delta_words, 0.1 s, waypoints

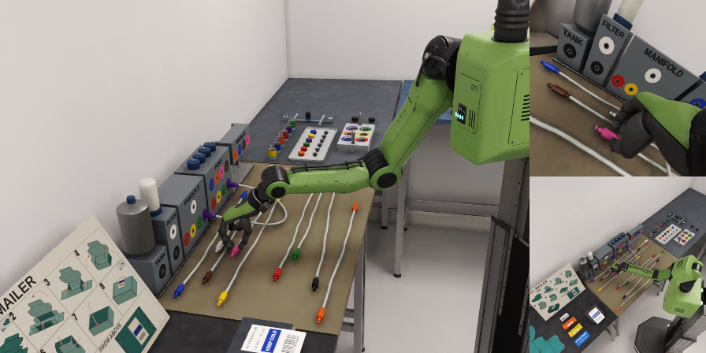R -128 839 1329, -7 100 -5, -95 -5 31, 15, tips 16 33 123, 23 64 125, 6 63 124, -10 40 65. Base. Camera 1720, -3 43 90, 100 6 0

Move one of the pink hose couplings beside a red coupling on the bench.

R right 1 down 10 tipaway 0 close 5t500506499i500497500m500496500r500500499 B500500500
